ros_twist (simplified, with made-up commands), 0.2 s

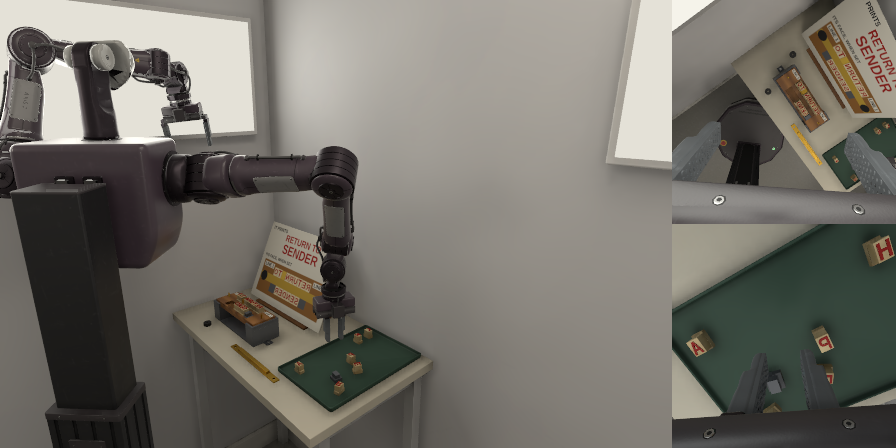R 201 -503 98, 0 0 -100, 38 -92 0, 28. L 450 -42 613, 13 -9 -99, 9 -99 10, 110. Base. Camera -885 -577 738, 96 6 -28, 6 -100 -1

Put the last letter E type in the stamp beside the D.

right_twist: {linear: {x: -0.128, y: -0.212, z: -0.132}, angular: {x: -0.01, y: 0.00, z: -0.25}}
right_gripper: {position: 0.028}
left_twist: {linear: {x: 0.002, y: 0.000, z: -0.001}, angular: {x: 0.00, y: 0.00, z: 0.00}}
left_gripper: {position: 0.110}
cmd_vel: {linear: {x: 0.000, y: 0.000}, angular: {z: 0.00}}
